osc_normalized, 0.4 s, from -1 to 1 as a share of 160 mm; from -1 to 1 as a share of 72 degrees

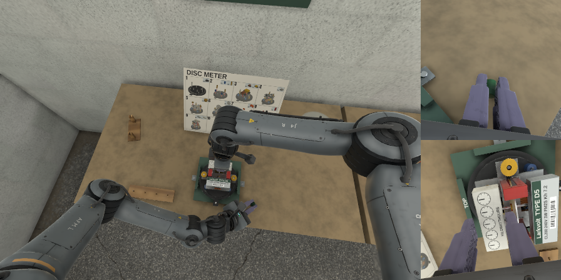R 429 -8 153, 0 0 -100, -100 0 0, 37. L 307 -150 36, 50 -67 -55, -80 -60 0, 13. Base. Head 7 66. Camera 219 7 837, 40 5 -91, 12 -99 0

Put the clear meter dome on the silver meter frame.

[0.180, -0.304, 0.115, -0.025, 0.001, 0.047, 0.06, -0.232, 0.145, 0.103, 0.235, 0.086, -0.404, 0.87, 0.000, 0.000, 0.000, 0.000, 0.000]
